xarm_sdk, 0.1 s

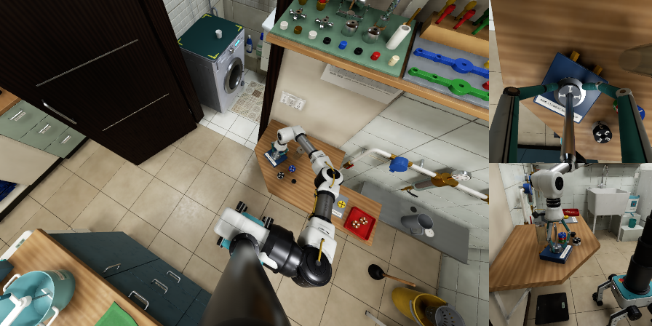R 587 62 828, 0 0 -100, -44 -90 0, 57, tips 0 -36 198, 29 17 199, -30 17 199. Base. Camera 28 23 1977, 31 18 -93, 48 -88 0
arm.set_servo_cartesian([587.4, 62.0, 827.7, -179.9, -0.2, -26.4])
arm.set_gripper_position(275)
arm.move_thumb(0.0, -35.9, 198.3)
arm.move_index(29.3, 17.0, 199.0)
arm.move_middle(-29.8, 17.2, 198.7)
base.move(0.0, 0.0, 0.0)

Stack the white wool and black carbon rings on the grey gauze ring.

arm.set_servo_cartesian([587.2, 61.8, 830.6, -179.9, -0.1, -26.4])
arm.set_gripper_position(286)
arm.move_thumb(0.0, -35.8, 199.3)
arm.move_index(31.1, 17.5, 199.0)
arm.move_middle(-30.6, 17.6, 198.8)
